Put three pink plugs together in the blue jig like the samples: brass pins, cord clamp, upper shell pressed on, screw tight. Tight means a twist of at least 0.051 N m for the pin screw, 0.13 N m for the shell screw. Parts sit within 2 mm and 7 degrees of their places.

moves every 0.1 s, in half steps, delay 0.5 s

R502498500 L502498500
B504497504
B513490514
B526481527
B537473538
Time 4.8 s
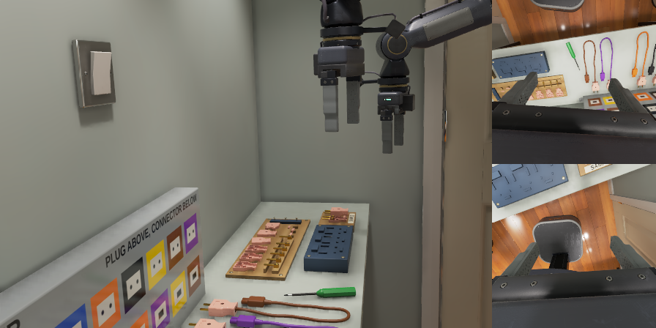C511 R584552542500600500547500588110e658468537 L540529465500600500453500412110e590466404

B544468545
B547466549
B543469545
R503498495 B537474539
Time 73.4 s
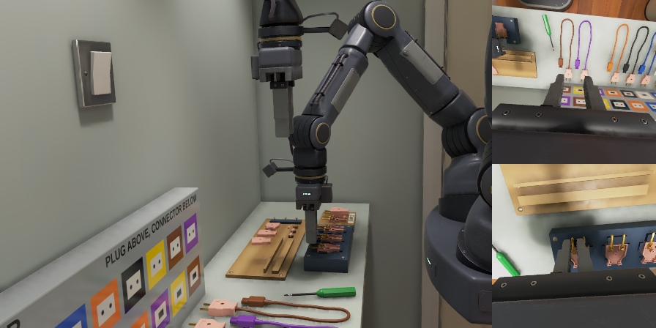C511 R531593512500600500525500597009e576482550 L514529448501600500475500403030e587466419

R482500596
R484506592e507514550
R487522571
R492536549
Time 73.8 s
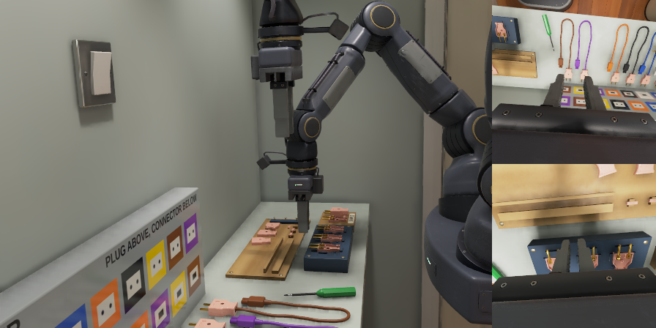C511 R528593529500600500525500597024e578482559 L514529448501600500475500403030e587466419

R497540523
R500534508
R500520500
hold
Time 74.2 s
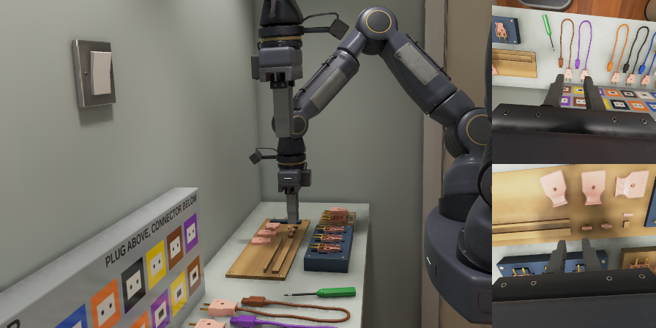C511 R524595548500600500525500597024e579485569 L514529448501600500475500403030e587466419

R502498500
hold
hold
hold
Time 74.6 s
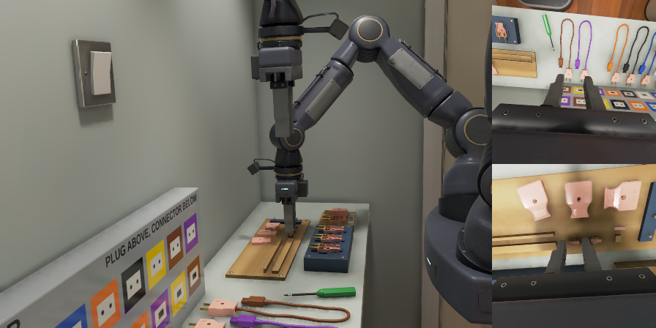C511 R523602551500600500525500597024e576488570 L514529448501600500475500403030e587466419

R502504500
R504510499500500500476
hold
hold
hold
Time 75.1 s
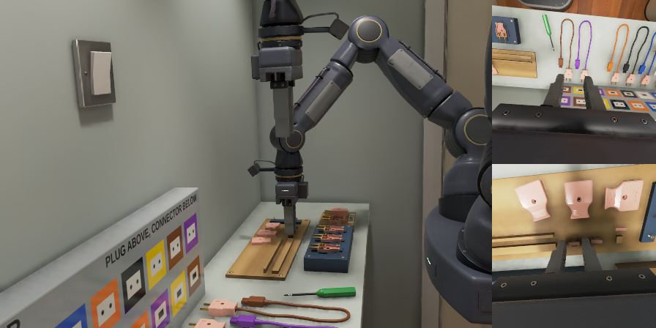C511 R523602551500600500525500597024e576488570 L514529448501600500475500403030e587466419

hold
R502500500
hold
hold
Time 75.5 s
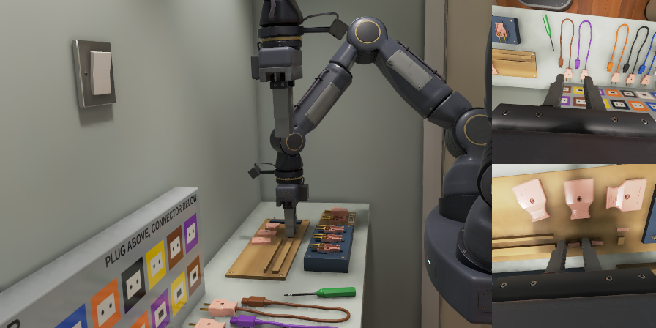C511 R524603551500600500525500597024e575489570 L514529448501600500475500403030e587466419

R502482500
R503462497
R511448483
R519450465
R532466442
R542484423
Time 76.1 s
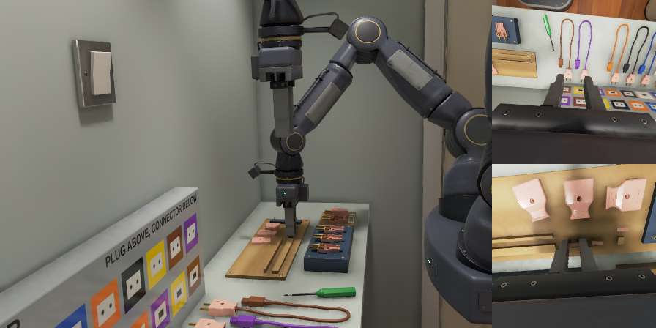C511 R524603551500600500525500597016e576488570 L514529448501600500475500403030e587466419

R547494410
R547498408
R549500409
R550498411
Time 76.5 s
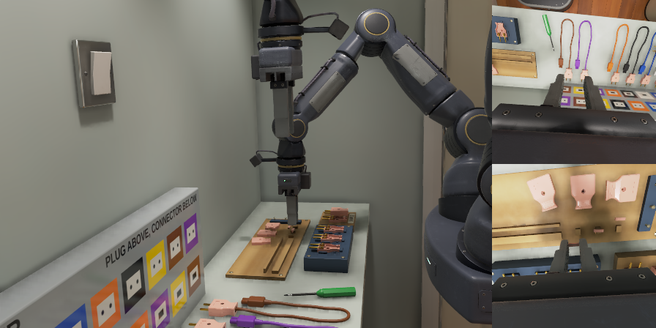C511 R526593546500600500525500597016e581482567 L514529448501600500475500403030e587466419

R543498419
R535500435
R525504456
R515508476
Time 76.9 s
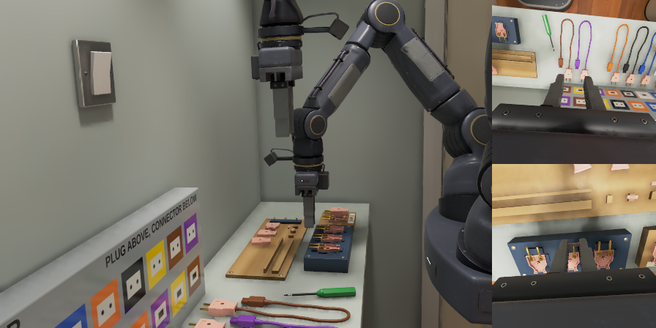C511 R536592527500600500525500597016e582478557 L514529448501600500475500403030e587466419

R507508492
R502506500
hold
hold
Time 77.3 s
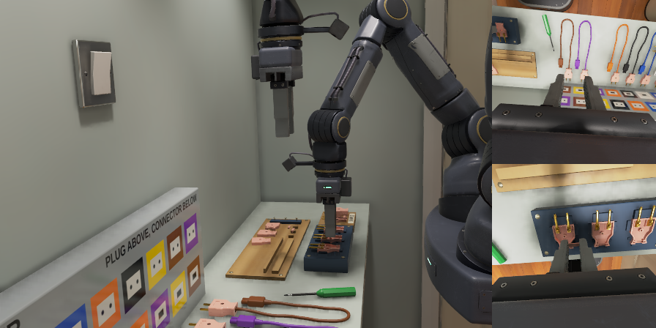C511 R544593511500600500525500597016e582477549 L514529448501600500475500403030e587466419

hold
hold
hold
R502504500
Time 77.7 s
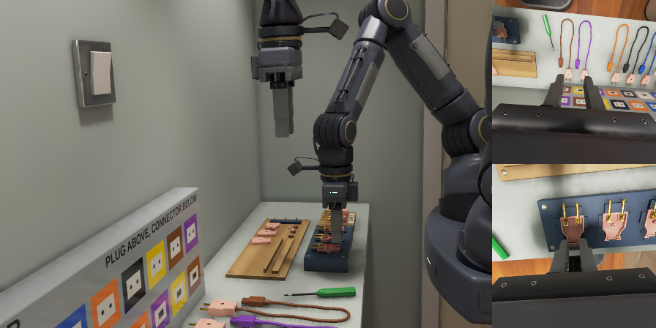C511 R545594509500600500525500597016e581478548 L514529448501600500475500403030e587466419

R502508500
R502508502
R502508502
R502506502
R502504500
R502504500
R502506500
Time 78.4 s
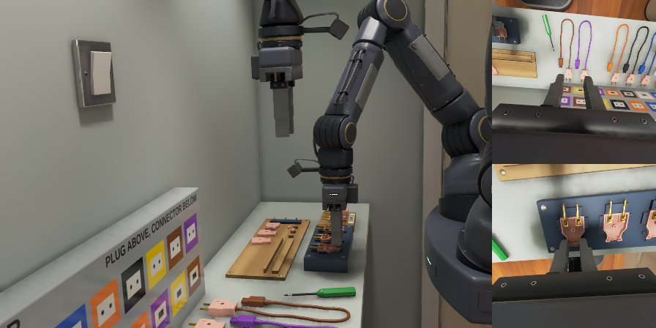C511 R545595509500600500525500597016e580478547 L514529448501600500475500403030e587466419

R502506502
R502508502
Re491508506
hold
